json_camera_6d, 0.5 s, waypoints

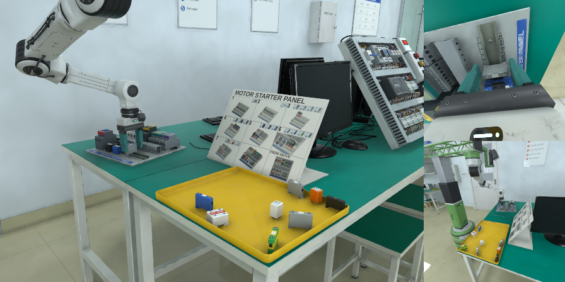R -316 22 1330, 0 96 27, -61 21 -76, 63. Base. Camera 418, 0 -96 -26
{"arm": {"position": [-0.316, 0.022, 1.330], "rotation": [0.793, 0.160, -0.588, -0.610, 0.211, -0.764], "gripper": 0.063}, "base": [0.000, 0.000, 0.000]}

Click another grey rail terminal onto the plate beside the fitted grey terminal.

{"arm": {"position": [-0.299, -0.037, 1.302], "rotation": [0.754, 0.173, -0.634, -0.657, 0.202, -0.726], "gripper": 0.067}, "base": [0.000, 0.000, 0.000]}
